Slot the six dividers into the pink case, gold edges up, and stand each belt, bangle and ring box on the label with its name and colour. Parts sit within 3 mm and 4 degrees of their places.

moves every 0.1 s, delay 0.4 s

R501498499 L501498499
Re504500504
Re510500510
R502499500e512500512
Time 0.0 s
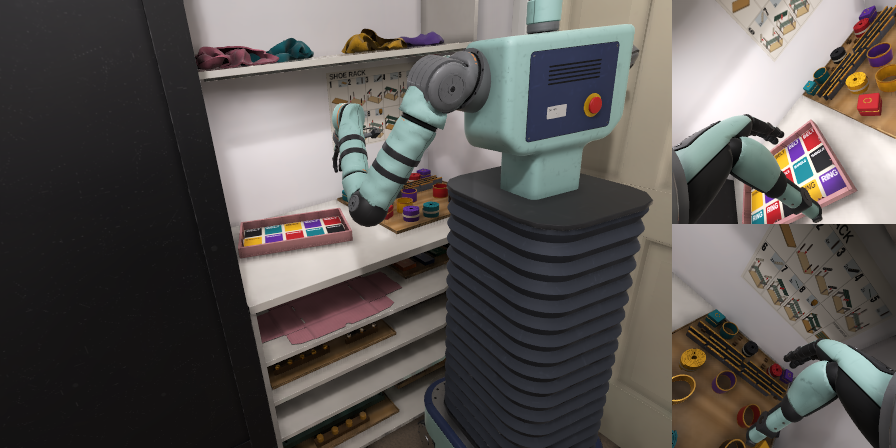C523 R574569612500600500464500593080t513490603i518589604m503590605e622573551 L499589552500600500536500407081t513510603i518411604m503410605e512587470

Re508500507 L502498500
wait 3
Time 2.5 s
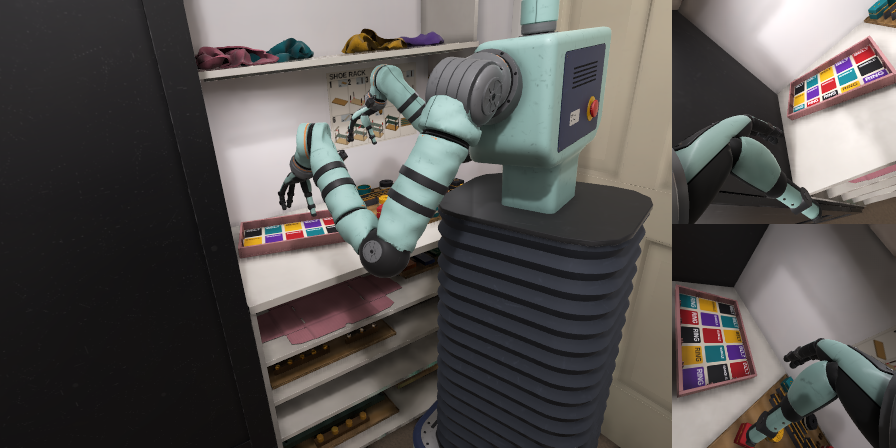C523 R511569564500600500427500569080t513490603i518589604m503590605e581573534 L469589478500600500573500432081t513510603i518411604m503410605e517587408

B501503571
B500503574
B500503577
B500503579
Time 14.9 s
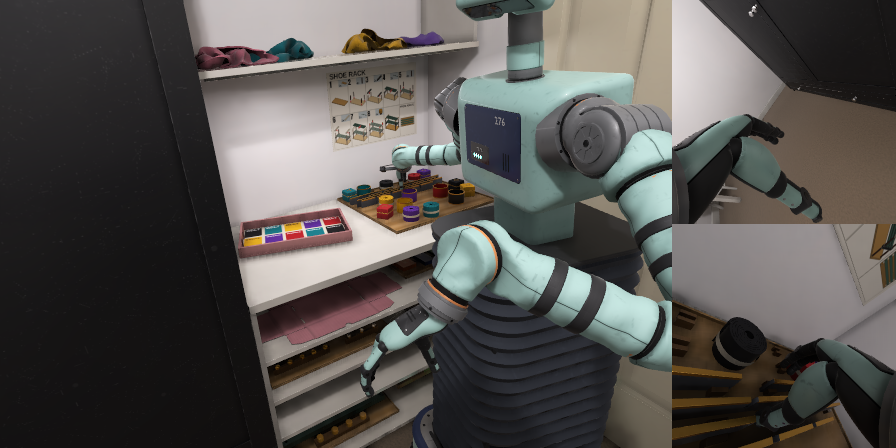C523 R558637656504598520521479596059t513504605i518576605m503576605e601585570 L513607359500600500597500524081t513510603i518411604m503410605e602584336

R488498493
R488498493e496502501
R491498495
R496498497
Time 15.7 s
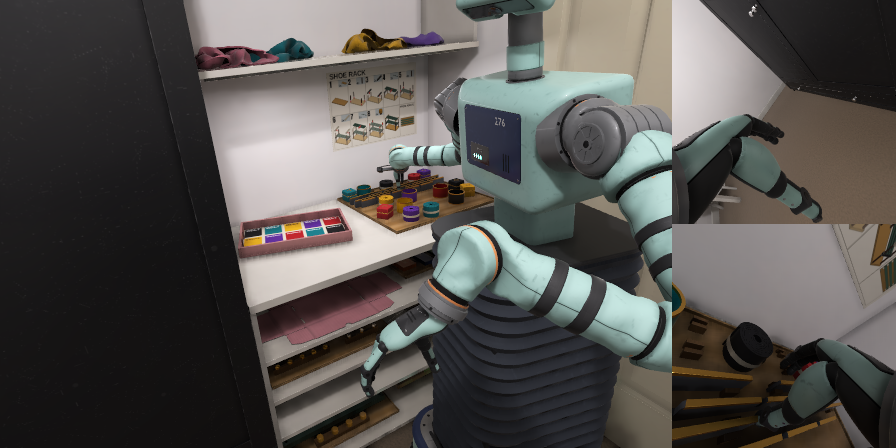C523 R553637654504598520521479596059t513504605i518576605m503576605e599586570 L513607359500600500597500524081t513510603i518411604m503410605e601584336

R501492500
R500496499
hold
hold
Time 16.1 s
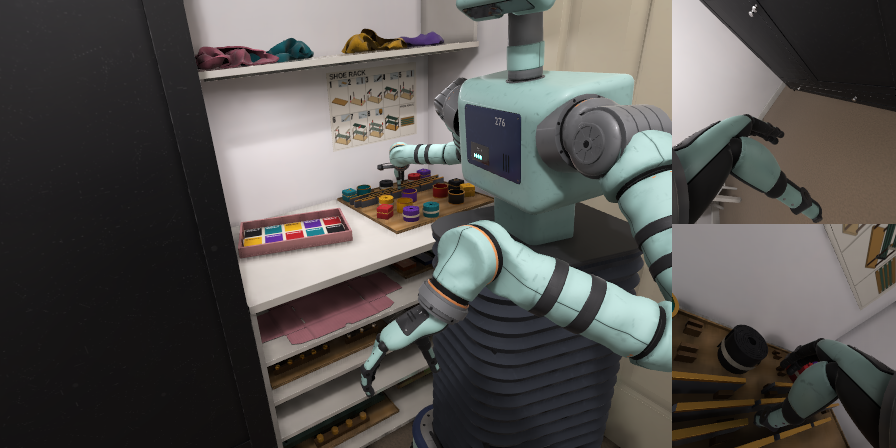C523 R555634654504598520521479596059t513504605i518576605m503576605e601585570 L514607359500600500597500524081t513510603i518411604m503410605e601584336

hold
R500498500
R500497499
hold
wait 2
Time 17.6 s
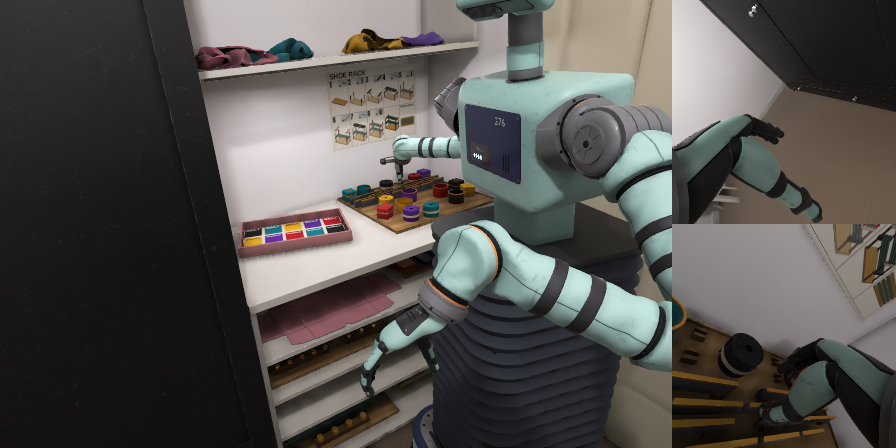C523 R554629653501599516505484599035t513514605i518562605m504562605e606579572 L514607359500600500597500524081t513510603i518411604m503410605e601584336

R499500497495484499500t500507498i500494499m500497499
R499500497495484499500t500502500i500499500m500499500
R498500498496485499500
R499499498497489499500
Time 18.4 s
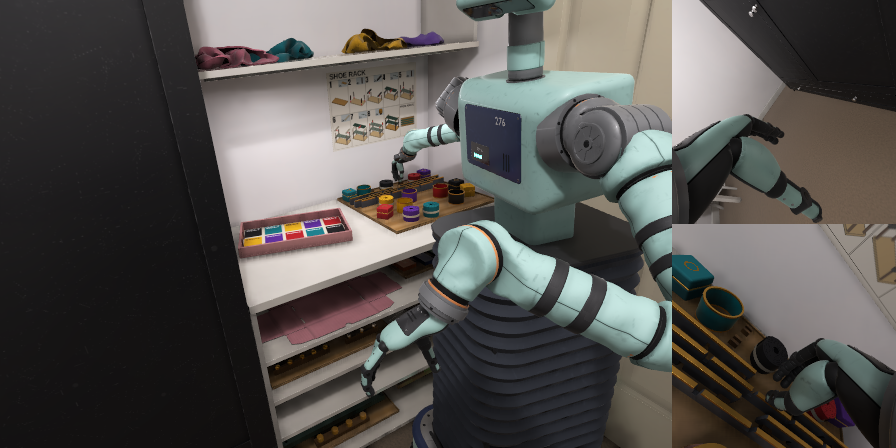C523 R552630651499600501457498590014t513526605i518552605m504553605e610565577 L514607359500600500597500524081t513510603i518411604m503410605e601584336

R501505498
R501512498500499500500
R501515498
R501515499
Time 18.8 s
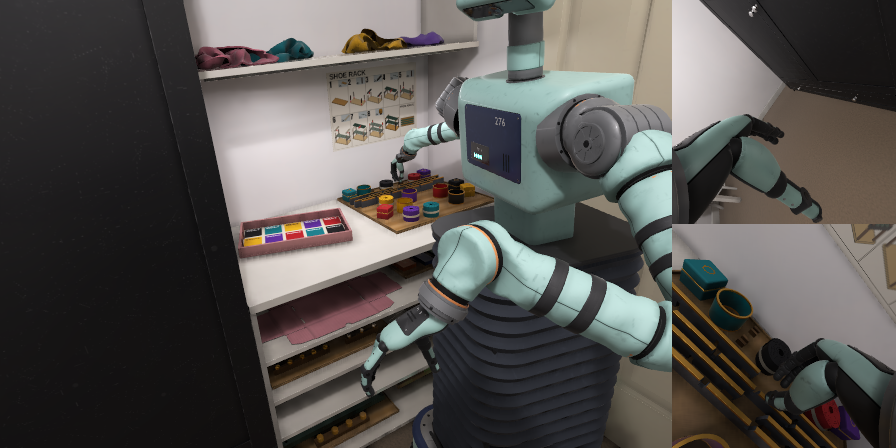C523 R552630651500600500453500588015t513525605i518553605m504553606e610565577 L514607359500600500597500524081t513510603i518411604m503410605e601584336

R500511500
R500508499
hold
hold
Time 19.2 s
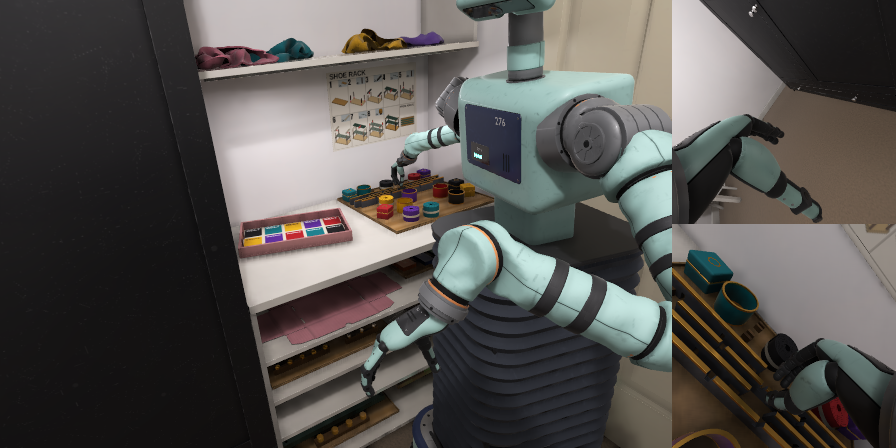C523 R553636650500600500452500588015t513525605i518553605m504553606e609568577 L514607359500600500597500524081t513510603i518411604m503410605e601584336

R500498500
hold
Rt500504500i500497500m500497500
R500499500t500506500i500495500m500494500
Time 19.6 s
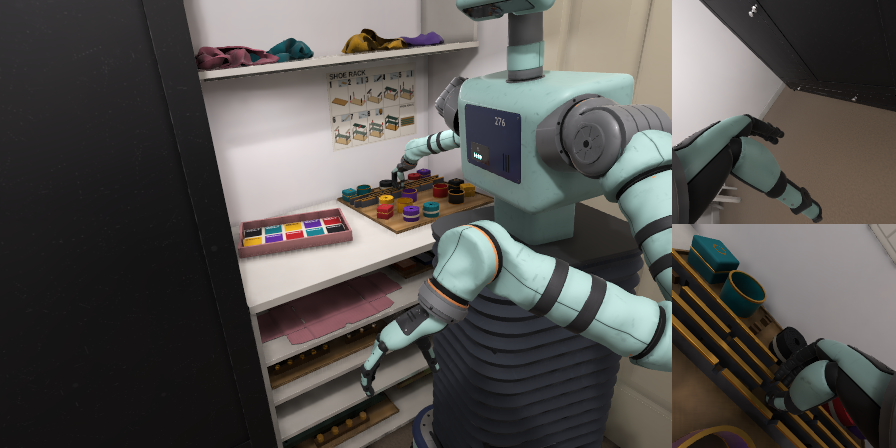C523 R553639650500600500452500588015t513525605i518553605m504553606e608570576 L514607359500600500597500524081t513510603i518411604m503410605e601584336

Rt500506500i500494500
Rt500506500i500494500m500494500
R500498500t500506500i500494500m500494500
Ri500495500m500496500
Rt500506497i500497498m500499498
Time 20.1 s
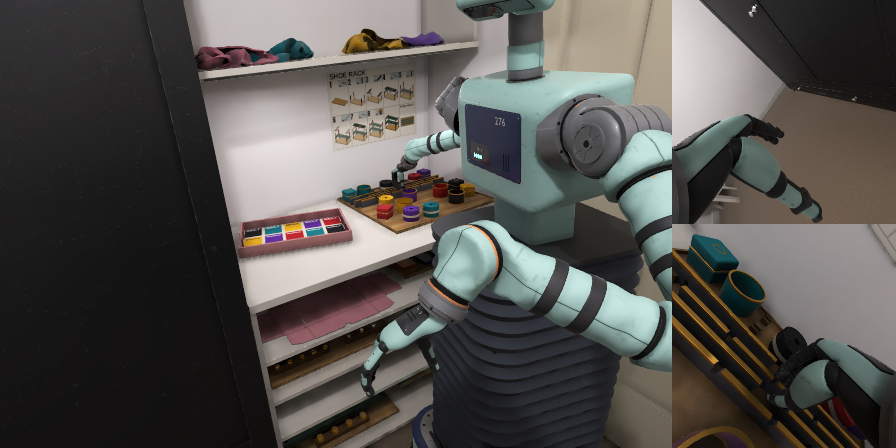C523 R553639650500600500452500588006t513530605i518549606m504548606e607570576 L514607359500600500597500524081t513510603i518411604m503410605e601584336

Rt501510495i499495497m500498497
Rt501513494i499494496m500497497
R500493500
R500486499t501511496i500493497m500496498
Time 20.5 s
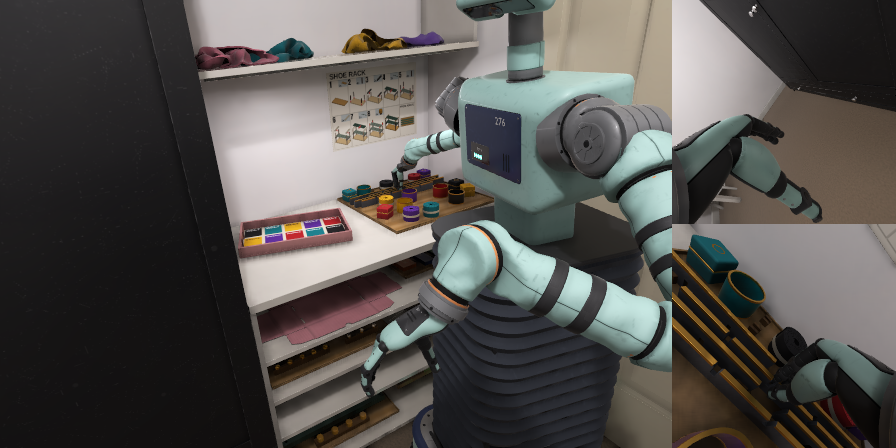C523 R553639650500600500452500588001t513531606i518545606m503545606e607570576 L514607359500600500597500524081t513510603i518411604m503410605e601584336

R501480499
R501475499
R500468500
R500463500e508484502
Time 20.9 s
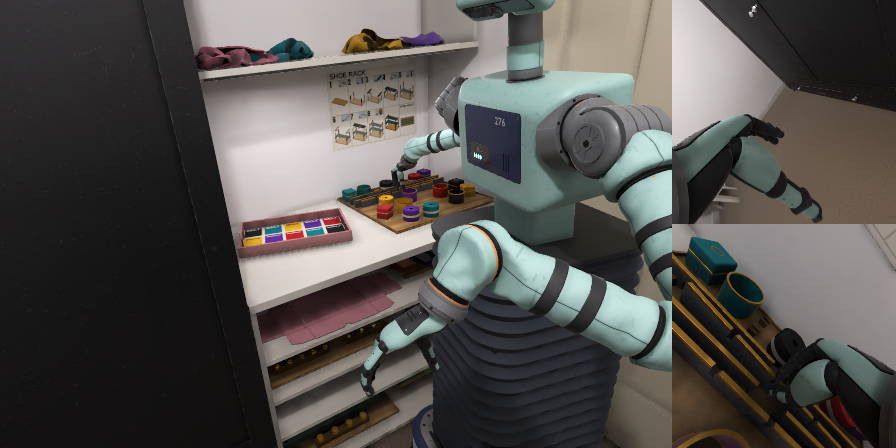C523 R552637650500600500452500588000t513533604i518546605m503546605e608568577 L514607359500600500597500524081t513510603i518411604m503410605e601584336

R500468499e507494498
R500478499e504501497
R501488500e501502499
Re500501500
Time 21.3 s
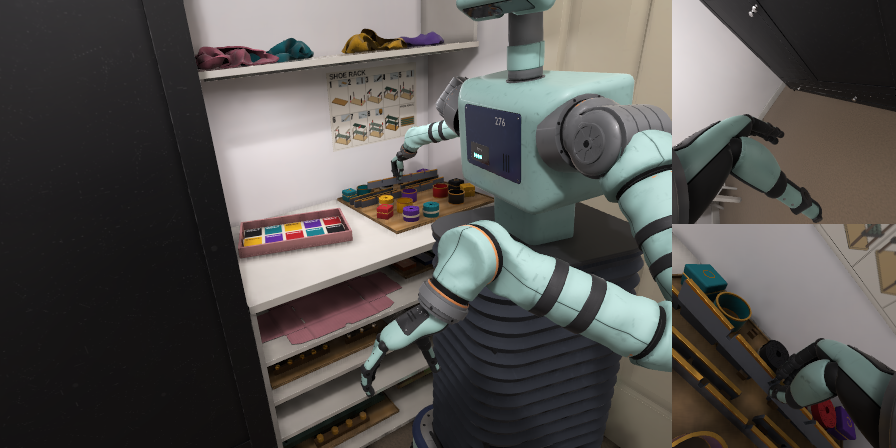C523 R553624650500600500452500588000t513533604i518546605m503546605e612561577 L514607359500600500597500524081t513510603i518411604m503410605e602584336

hold
hold
R493498494500501500500e497509499
R484498489e495515497
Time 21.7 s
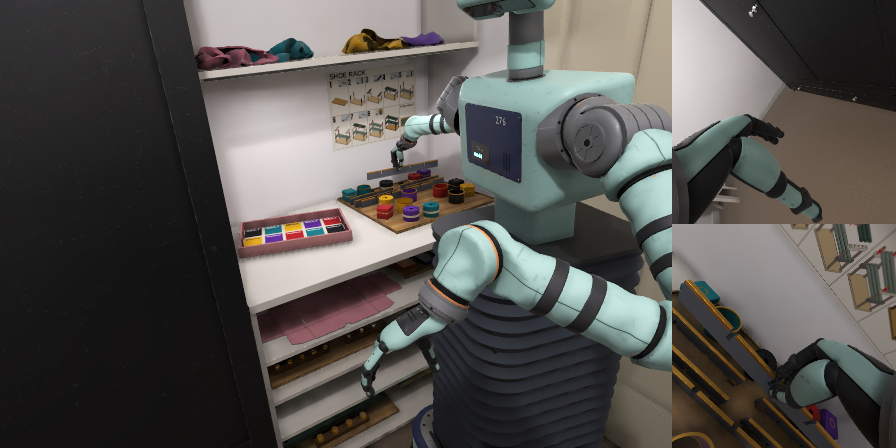C523 R553618650500600500452500588000t513533604i518546605m503546605e613562577 L514607359500600500597500524081t513510603i518411604m503410605e602584336

R475498483501502500500e494513498
R467498477501503500500e491510501
R462499473501503500500e486511503
R459499472501503500500
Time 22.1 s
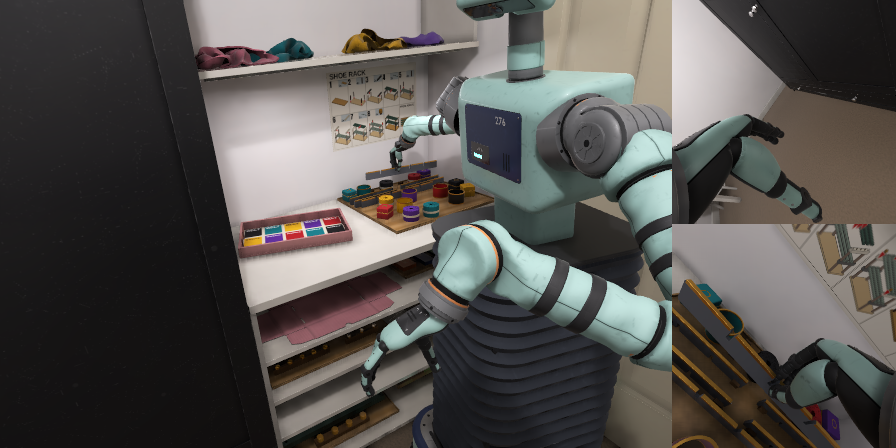C523 R549618648500600500453500588000t513533604i518546605m503546605e612565576 L514607359500600500597500524081t513510603i518411604m503410605e602584336

R457498471501504500500
R457498471501504500500
R457498471501503500500
R457498470501503500500
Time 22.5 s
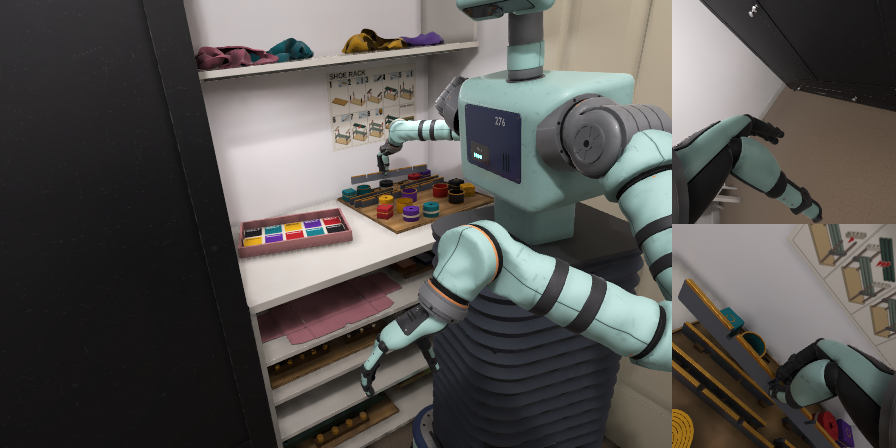C523 R533618637500600502457498590000t513533604i518546605m503546605e607570577 L514607359500600500597500524081t513510603i518411604m503410605e602584336

R457498470501504499500
R457498470500504500500
R457498471501503500500
R458499471501503500500
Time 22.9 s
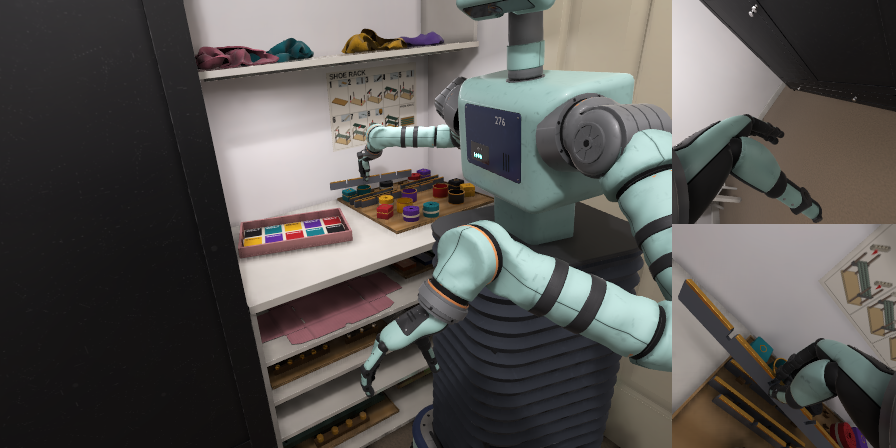C523 R513618624500600504463497593000t513533604i518546605m503546605e594576579 L513607359500600500597500524081t513510603i518411604m503410605e602584336

R458498471501504500500
R458498470501504500500
R458498470501503500500e453509488
R458498471500503500500e453507485
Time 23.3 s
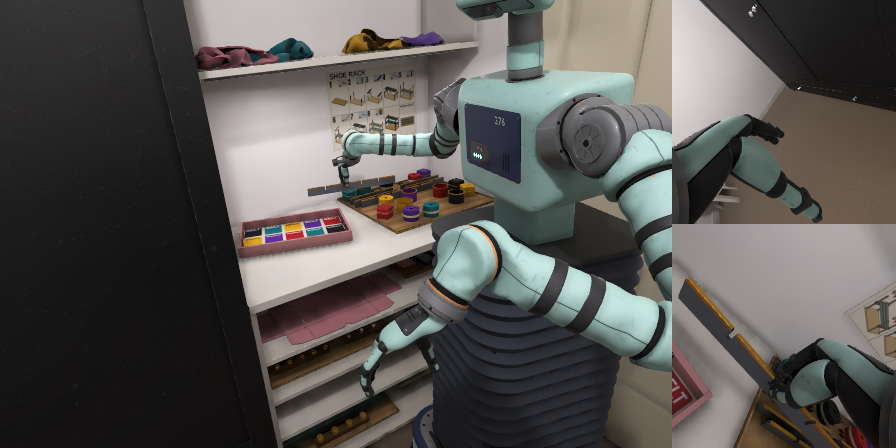C523 R494619610501600505468495595000t513533604i518546605m503546605e575582579 L513607359500600500597500524081t513510603i518411604m503410605e602584336

R458498471500504500500e453507481
R458499470501503500500e453505477
R458501471501503500500e454502475
R459504471501503500500e456498473
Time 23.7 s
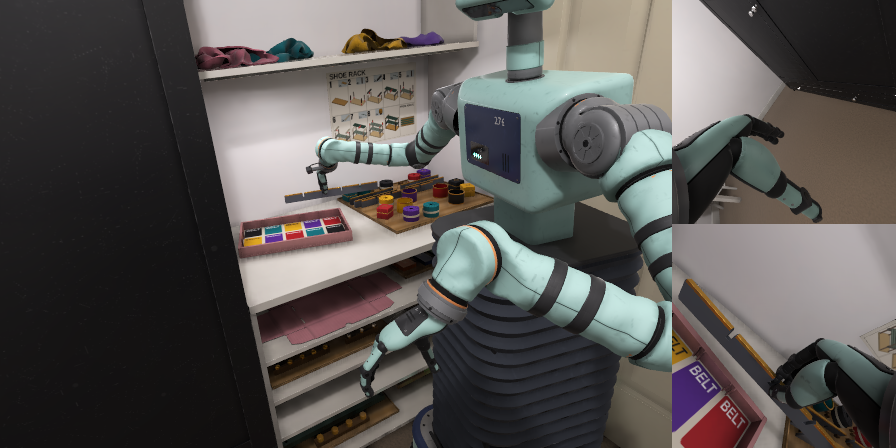C523 R474619597502600507474494596000t513533604i518546605m503546605e554586573 L513607359500600500597500524081t513510603i518411604m503410605e602584336

R461509472501503500500e459496472
R465513475501502501500t501510497i499492497m501495498e464494473
R475515482e475495480
R486513490500500501500
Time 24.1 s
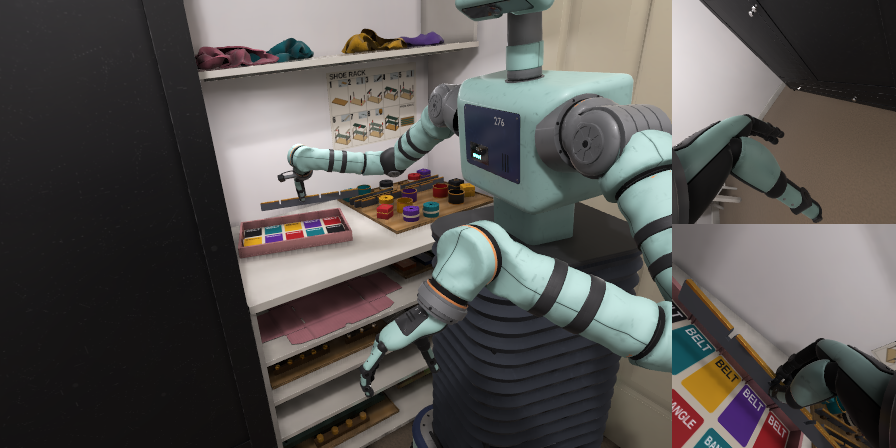C523 R455620584504600508479493598000t513533604i518546605m503546605e533587561 L513607359500600500597500524081t513510603i518411604m503410605e602584336

R495508495
hold
hold
hold
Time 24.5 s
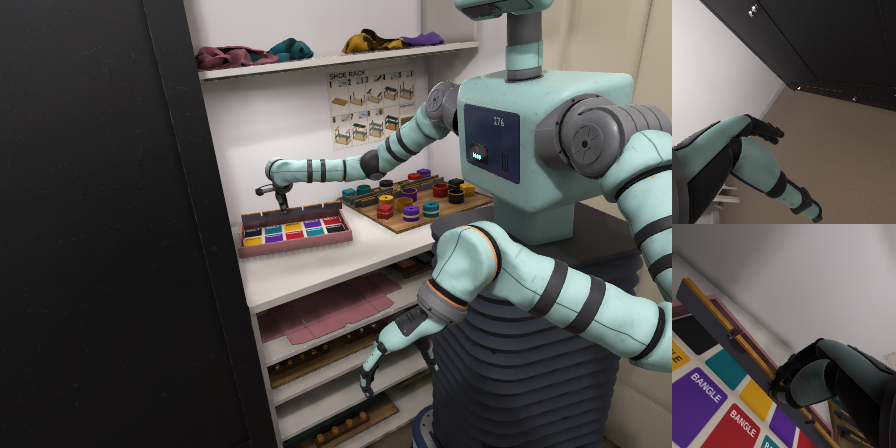C523 R443627576504599509481492598000t513533604i518545605m504546605e521585552 L513607359500600500597500524081t513510603i518411604m503410605e602584336

hold
hold
hold
hold
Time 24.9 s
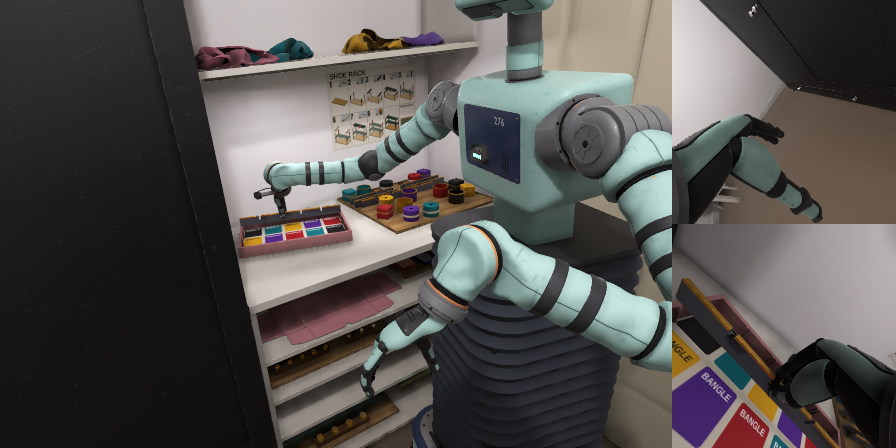C523 R443628575503600509481492598000t513533605i518545605m504546605e521585552 L513607359500600500597500524081t513510603i518411604m503410605e602584336

R502498500
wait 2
R501499500
R501500500499501499500
R501501500498501499500
R501503501498501499500
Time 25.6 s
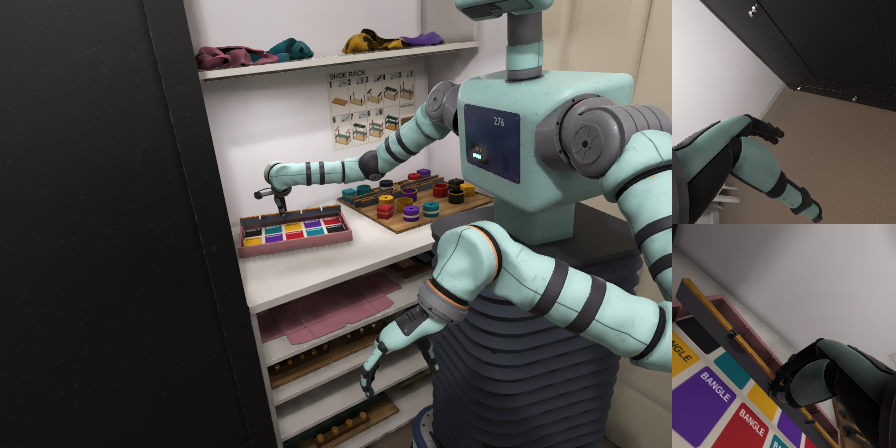C523 R443628576503600509481492598000t513533605i518545605m504546605e522585552 L513607359500600500597500524081t513510603i518411604m503410605e602584336

R501503501498501499500
R501501500498501499500
hold
hold
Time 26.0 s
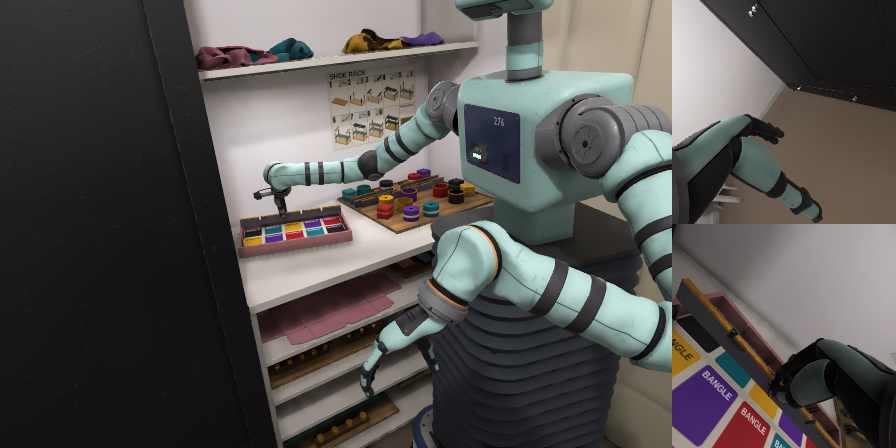C523 R443629576505600507482494598000t513533605i518545605m504546605e521585551 L513607359500600500597500524081t513510603i518411604m503410605e602584336

R501498500
hold
R501500500
R501504500
R501506500
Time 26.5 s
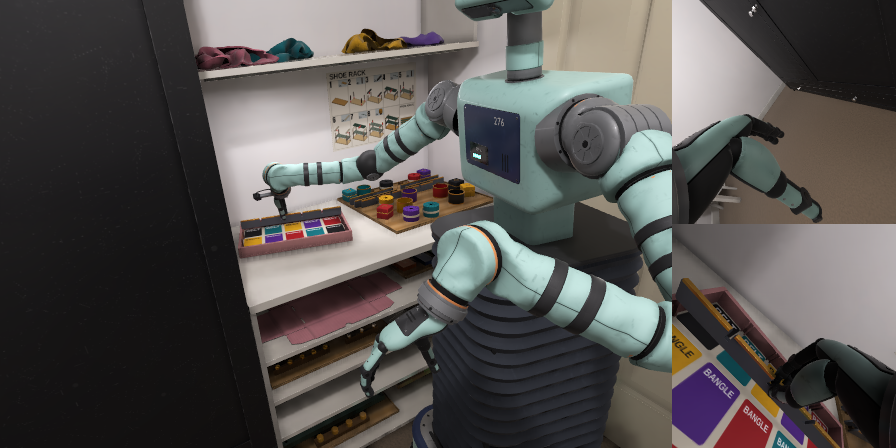C523 R443630576506600505483496599000t513533605i518545605m504546605e520584551 L513607359500600500597500524081t513510603i518411604m503410605e602584336

R501506500500499500500
R501504500
hold
hold
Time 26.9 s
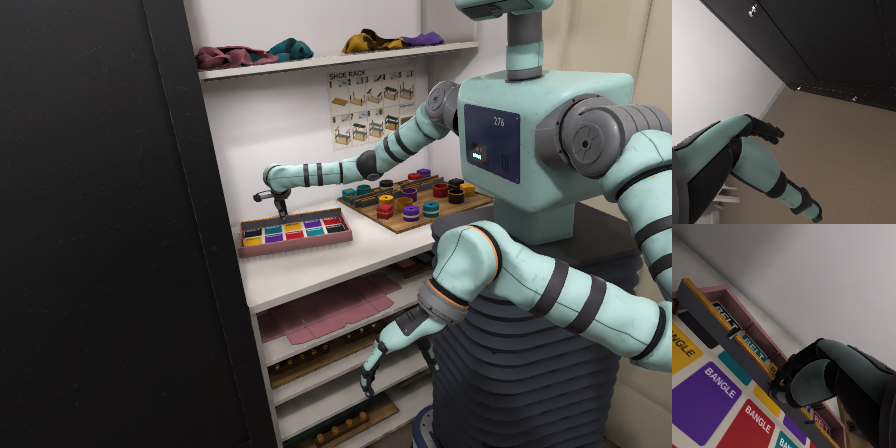C523 R443632576506600505483496599000t513533605i518545605m504546605e520584550 L513607359500600500597500524081t513510603i518411604m503410605e602584336

hold
R502503499
R502508499t502511496
R501510500
R501509500
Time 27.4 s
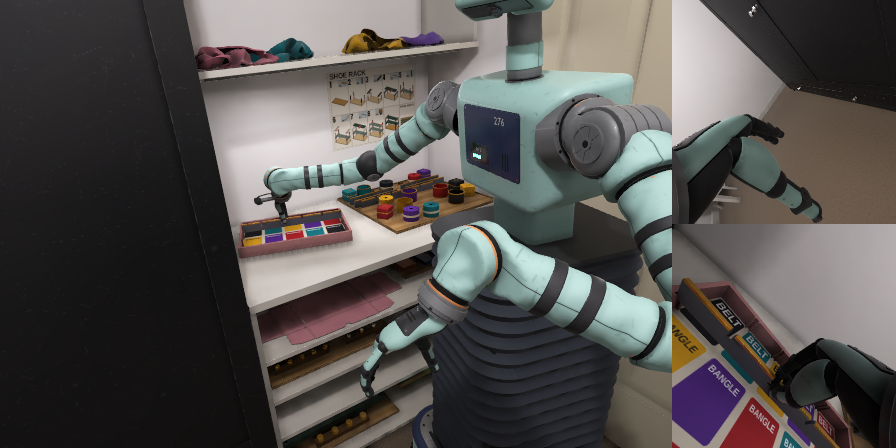C523 R443633576506600505482496598000t513533605i518545605m504546605e520585550 L513607359500600500597500524081t513510603i518411604m503410605e602584336

R501504500
R501500500
hold
hold
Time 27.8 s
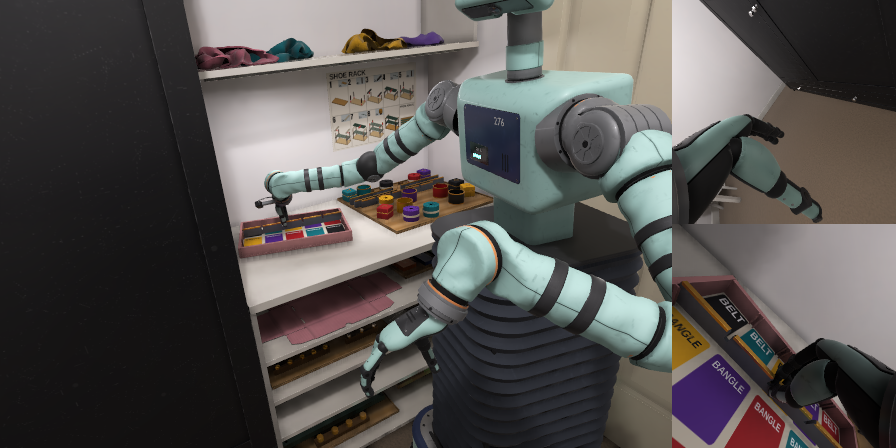C523 R443638576506600505482496598000t514533604i518545605m504546605e520585549 L513607359500600500597500524081t513510603i518411604m503410605e602584336

Rt501508497i499495498m500496498
R501499500t500503499i500498499m500499499
Rt500499500i500501500m500501500
Rt500499500i500501500m500502500
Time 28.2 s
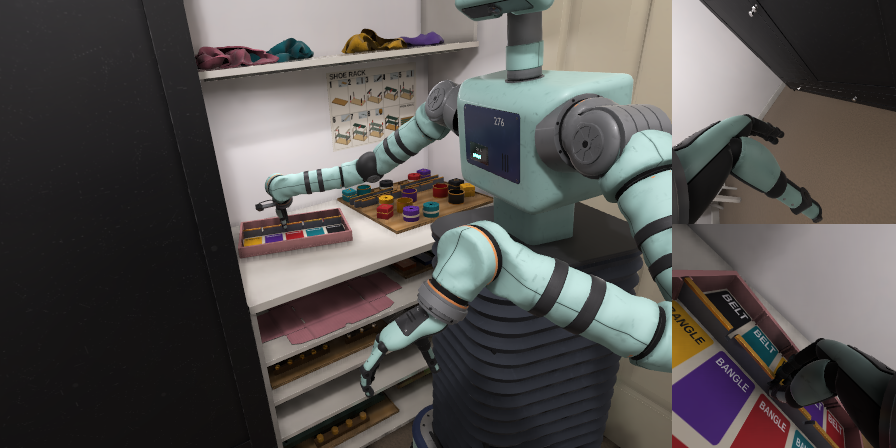C523 R443639576506600505482496598000t514533604i518545605m504546605e520585549 L513607359500600500597500524081t513510603i518411604m503410605e602584336

Rt500498500i500502500m500502500
Rt500498500i500502500m500503500
Rt500495500i500506500m500506500
R501497500i500505500m500505500
R501490500
R501482500
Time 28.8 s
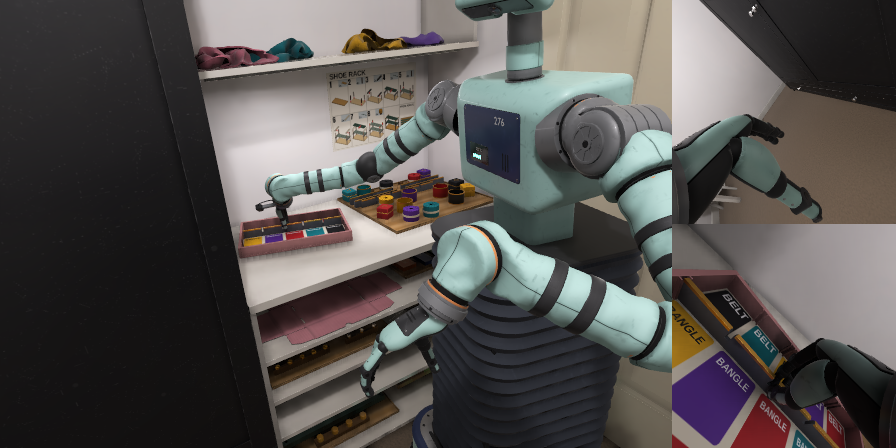C523 R443639576506600505482496598005t513530605i518548605m504548605e520585549 L513607359500600500597500524081t513510603i518411604m503410605e602584336

R501478500
R501479500t499499500i499501500
R501487500
R501495500
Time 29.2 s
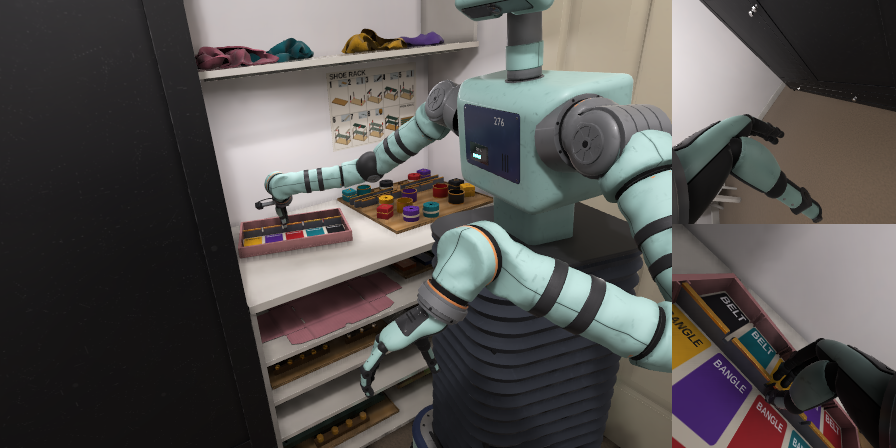C523 R443635576506600505482496598014t513526605i518552605m504553605e520585550 L513607359500600500597500524081t513510603i518411604m503410605e602584336

R501498499
hold
hold
R501498500e499505493
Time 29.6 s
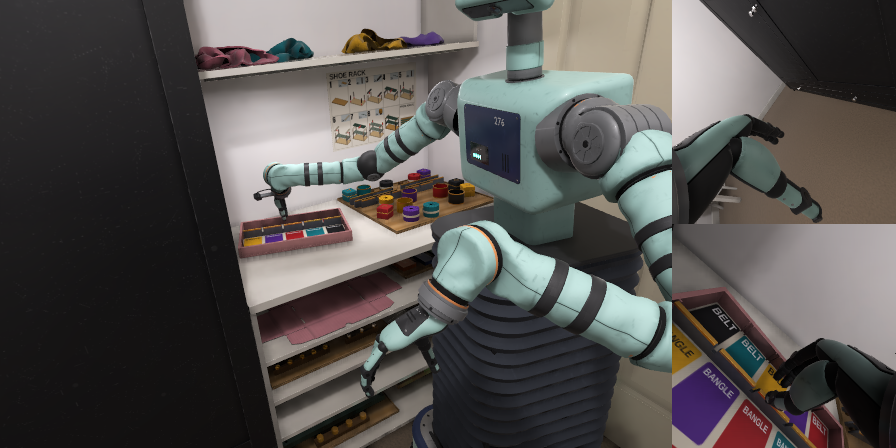C523 R443630576506600505482496598015t513525605i517553605m504553605e520585550 L513607359500600500597500524081t513510603i518411604m503410605e602584336

Re499511484
Re498513479
Re497511477
Re496509476
Re496507478
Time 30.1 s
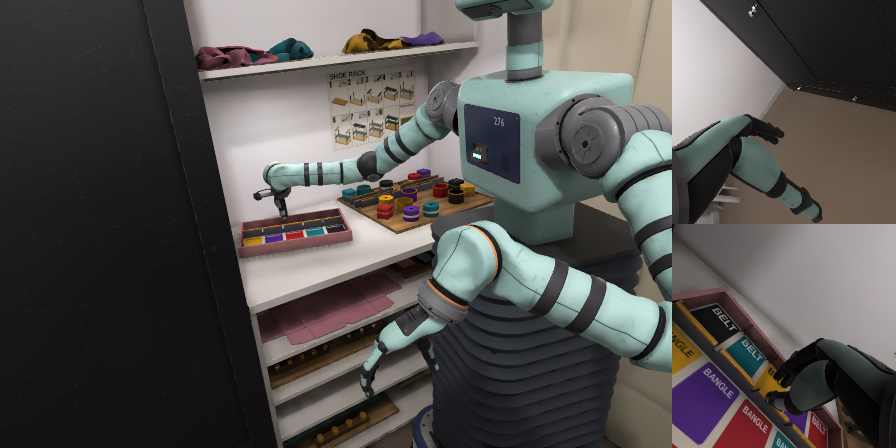C523 R443630576506600505482496598015t512525605i517553605m504553605e520587547 L513607359500600500597500524081t513510603i518411604m503410605e602584336

hold
R501499500
hold
hold
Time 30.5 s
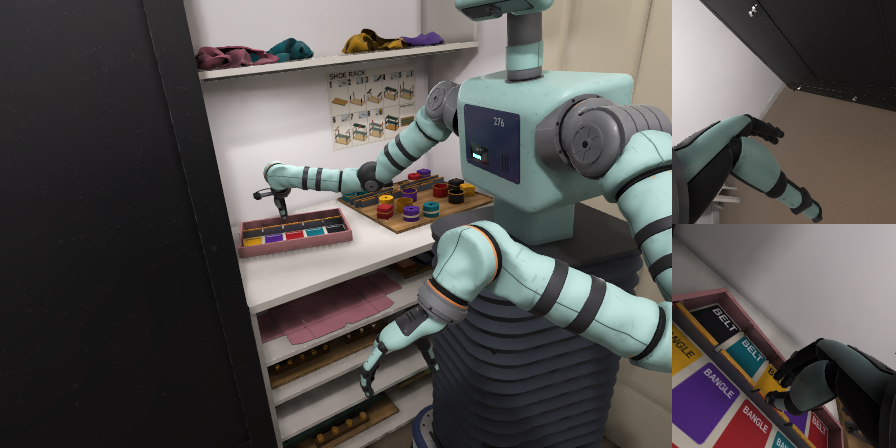C523 R443630576506600504482497598015t512525605i517553605m504553605e519592537 L513607359500600500597500524081t513510603i518411604m503410605e602584336

hold
R508498504500500501500
R517498509500499502500
R527497515499498503500
R535497521499497504500
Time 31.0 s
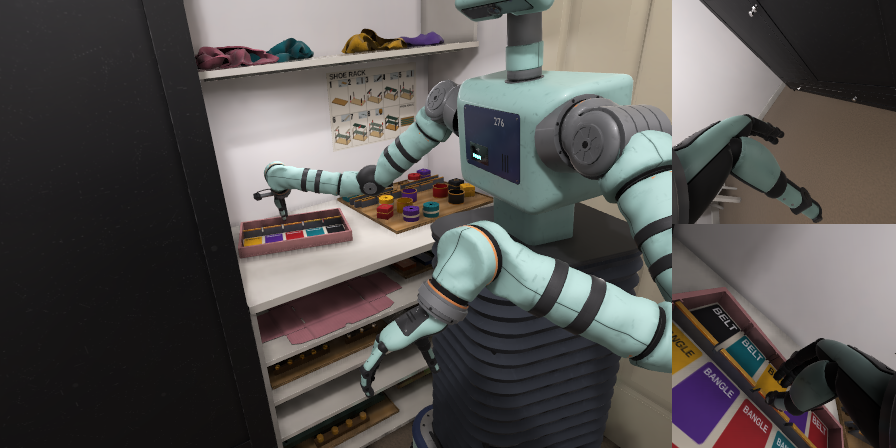C523 R443630576506600505482496598015t512525605i517553605m504553605e519592537 L513607359500600500597500524081t513510603i518411604m503410605e602584336

R541497524499496505500
R544497525498496505500
R545497526498497505500
R545497526498497504500e545507518
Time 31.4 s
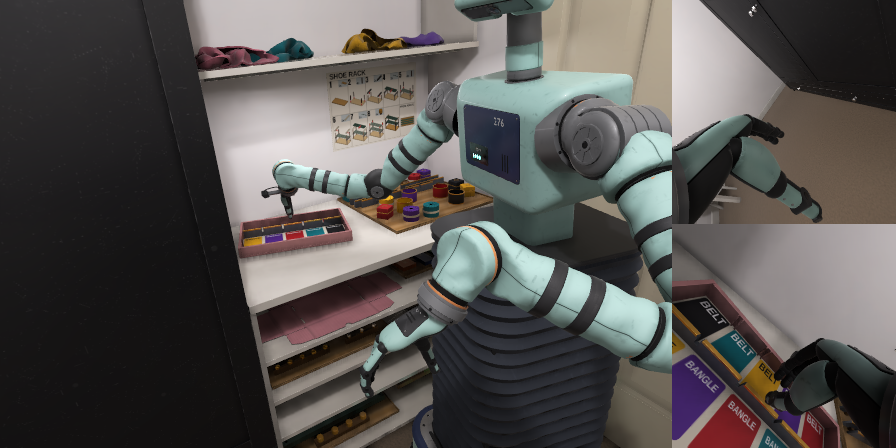C523 R452629581502600504480496598015t512525605i517553605m504553605e531599541 L513607359500600500597500524081t513510603i518411604m503410605e602584336

R544497526498496504500
R544497526498496505500
R545497526498497505500
R545497526498497505500
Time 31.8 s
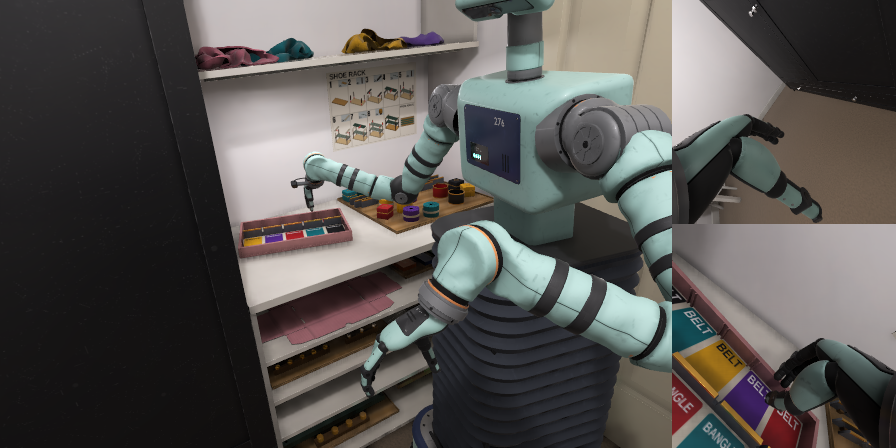C523 R471628592494600502475497597015t512525605i517553605m504553605e551606549 L513607359500600500597500524081t513510603i518411604m503410605e602584336

R545497526498497505500e546492513
R545497526498497504500
R544497526498496504500
R545497527498496505500
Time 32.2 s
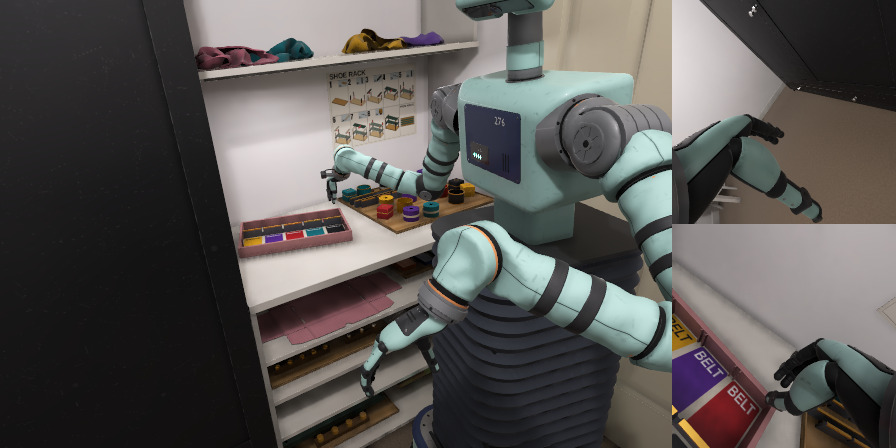C523 R490627604486599498470498595015t512525605i517553605m504553605e572605554 L513607359500600500597500524081t513510603i518411604m503410605e602584336

R545497527498497505500
R544497526497497505500
R544497526497496504500
R545497526498496504500
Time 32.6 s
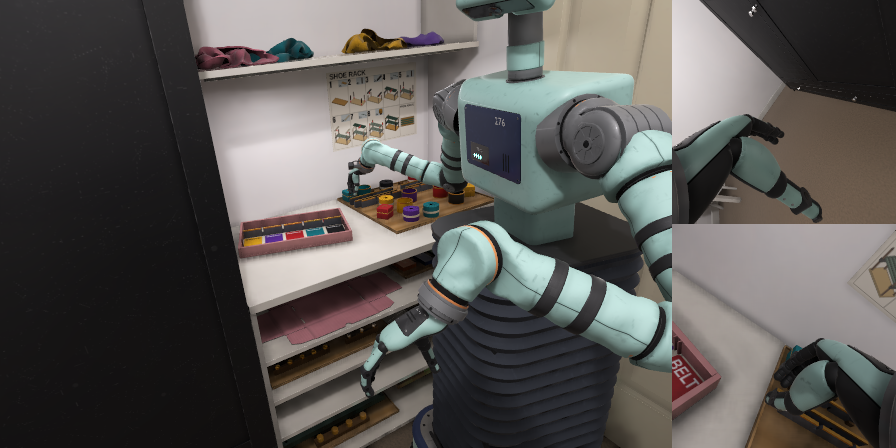C523 R510626616480598494464498593015t512525605i517553605m504553605e591600559 L513607359500600500597500524081t513510603i518411604m503410605e602584336

R544499526498497505500
R544501526498497504500e515488502
R543503525498497503500
R539505522498498503500
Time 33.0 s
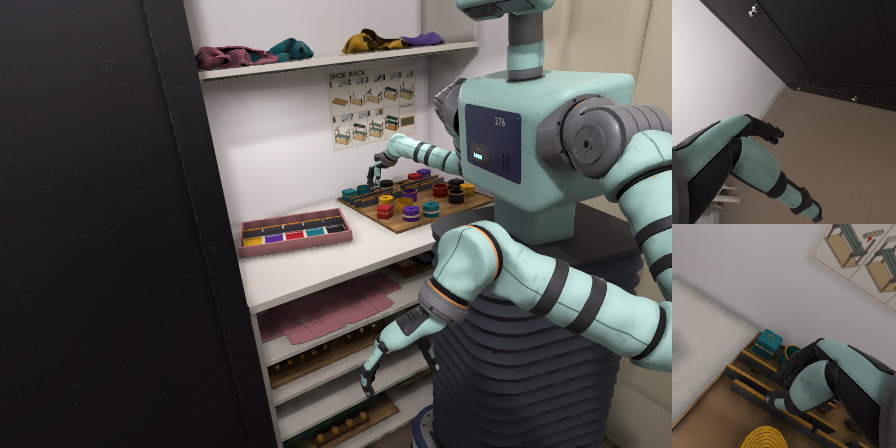C523 R529626628473596488459500591015t512525605i517553605m504553605e605592561 L514607359500600500597500524081t513510603i518411604m503410605e602584336

R529507517499499502500
R519507511
R509504505500500500500
hold
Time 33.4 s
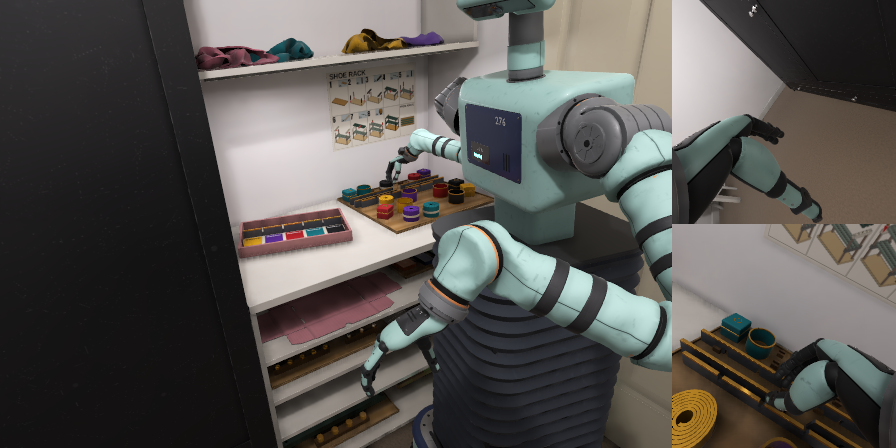C523 R548627639468593484455500589015t512525605i517553605m504553605e610587563 L514607359500600500597500524081t513510603i518411604m503410605e602584336

hold
hold
hold
hold
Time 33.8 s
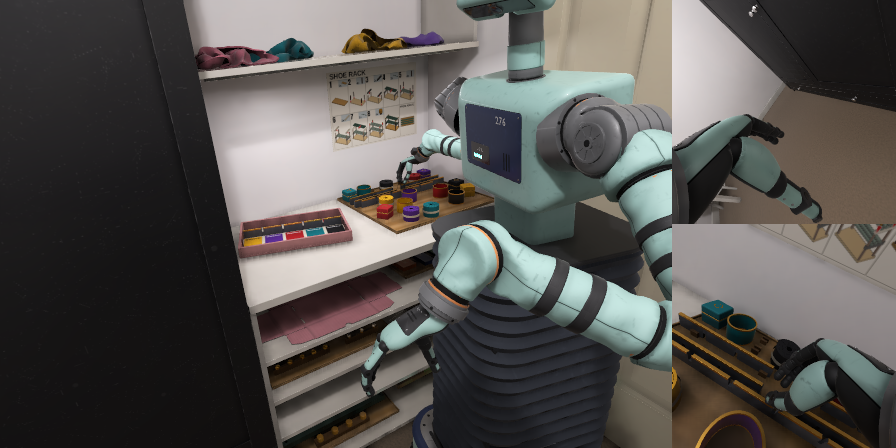C523 R555629644466593483454500589015t512525605i517553605m504553605e609586564 L514607359500600500597500524081t513510603i518411604m503410605e602584336

R499499499
hold
hold
R500498500
hold
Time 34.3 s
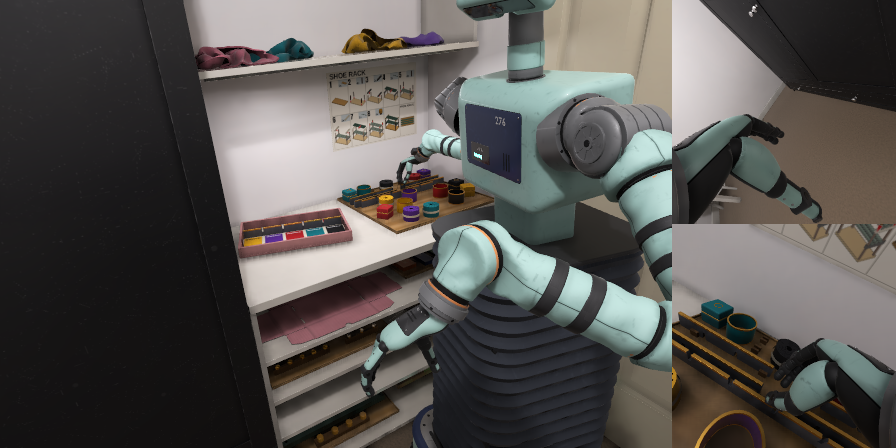C523 R555630643467593483454500589015t512525605i517553605m504553605e609586564 L514607359500600500597500524081t513510603i518411604m503410605e602584336

R500502500
R501509499
R502514499
R501517499
R500515500
R500511500
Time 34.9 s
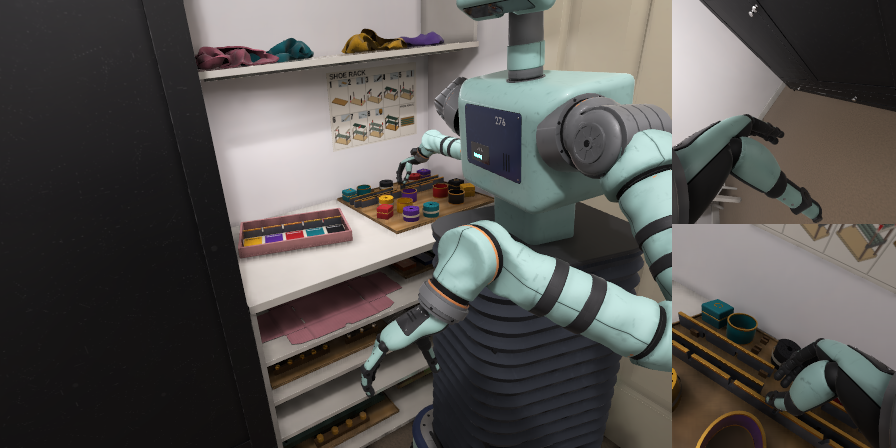C523 R555631643467593483454500589015t512525605i517553605m504553605e609587563 L514607359500600500597500524081t513510603i518411604m503410605e602584336

R500506499
hold
R500499500
hold
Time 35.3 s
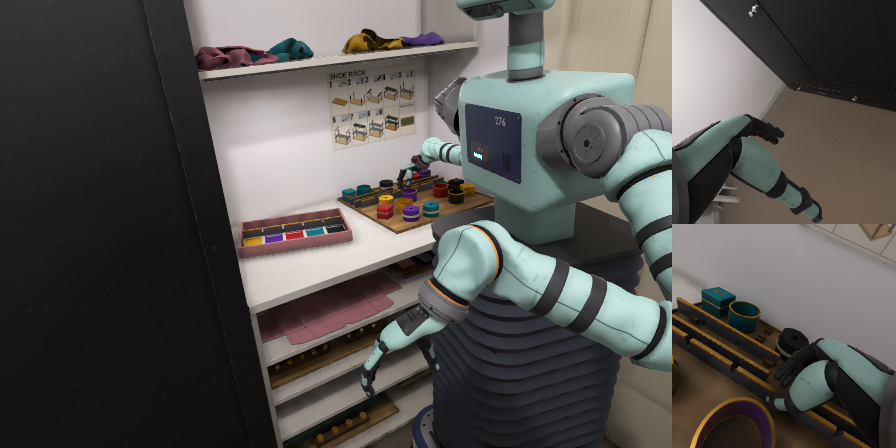C523 R555638643467593483454500589015t512525605i517553605m504553605e606590563 L514607359500600500597500524081t513510603i518411604m503410605e602584336

hold
R501499498t500506500i500496500m500495500
R502499497
Ri500496500m500495500
Rt500506500i500495500m500495500
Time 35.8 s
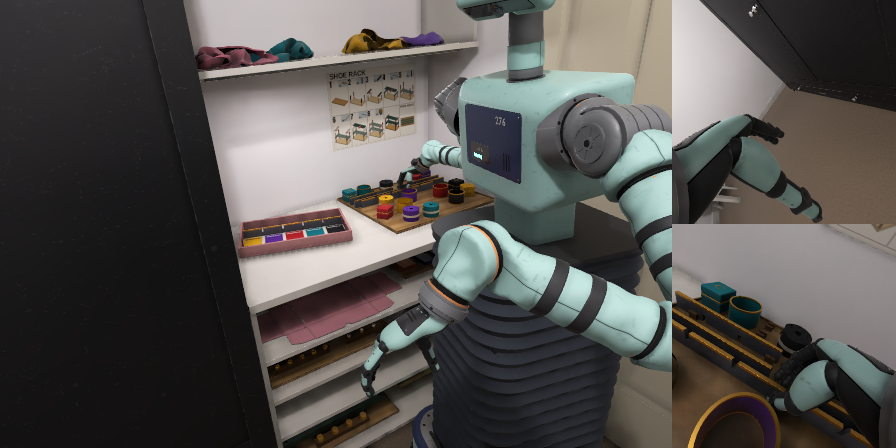C523 R555640643467593483454500589015t512525605i517553605m504553605e605590563 L514607359500600500597500524081t513510603i518411604m503410605e602584336

Rt500505500m500495500
Rt500505500i500495500m500495500
Rt500500499i500495500m500500499
R500498500t501506498i500498499m500498498
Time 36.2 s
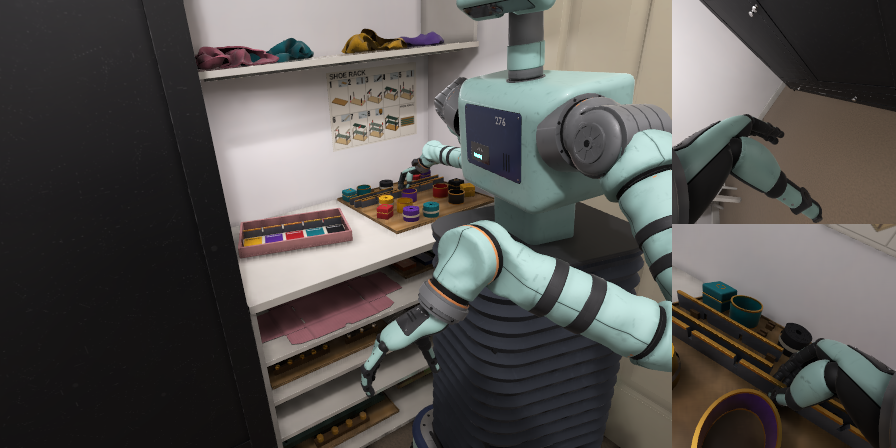C523 R556640643467593483454500589004t513531605i517549605m504548605e606590562 L514607359500600500597500524081t513510603i518411604m503410605e602584336

R500494499t501511496i500496498m500497498
R500487499t501515495i500495497m500495498
R500481500i500494497
R500475500t501512496i499493497
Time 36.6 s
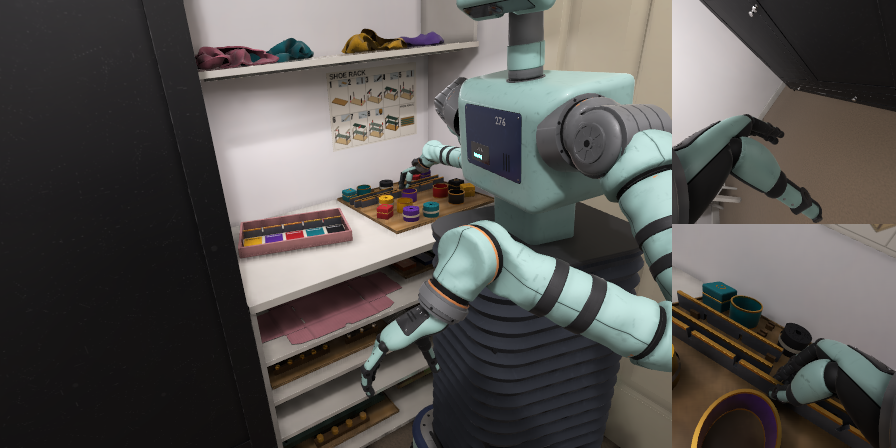C523 R556640643467593483454500589002t512531605i518545606m504546605e606590562 L514607359500600500597500524081t513510603i518411604m503410605e602584336

R501468499e509491502
R500463499
R500469500
R500478500
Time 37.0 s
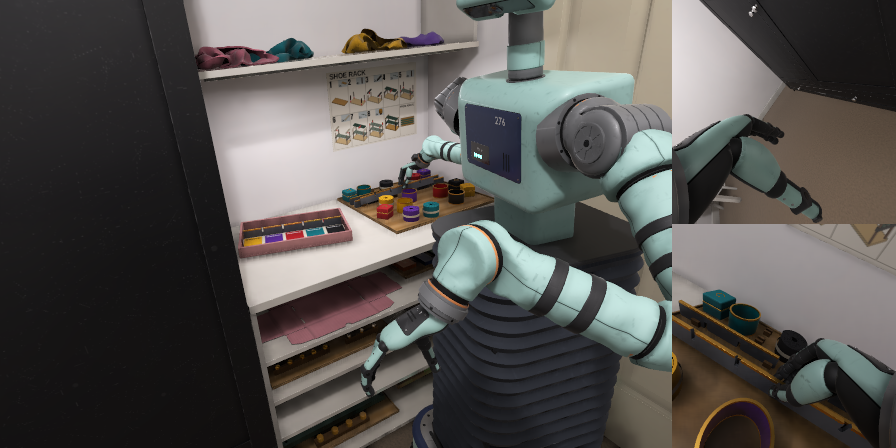C523 R556632643467593483454500589000t513534605i518546605m503546605e610587563 L514607359500600500597500524081t513510603i518411604m503410605e602584336

R500488500
R500495500
hold
hold
